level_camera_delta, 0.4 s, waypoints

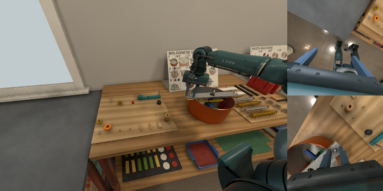R 253 345 487, 0 100 -1, -90 0 43, 25. L -333 168 50, 0 100 0, 91 0 41, 110. Base. Head -24 36. Camera 478, 0 59 81, 100 0 0

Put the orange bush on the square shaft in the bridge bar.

R459470488500498499525 L500500500 B500500500 E499500
